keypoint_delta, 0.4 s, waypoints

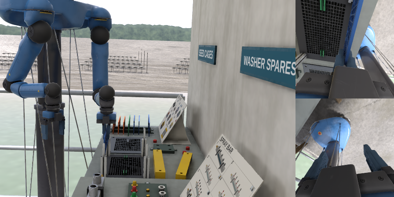R -454 464 1520, 0 100 0, -55 0 -84, 94. L -193 471 1536, 0 100 0, -100 0 -5, 9. Base. Camera 1459, 1 17 99, 100 -4 0

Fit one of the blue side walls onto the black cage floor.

R500500500 L500553500508501500492501499 B500500500
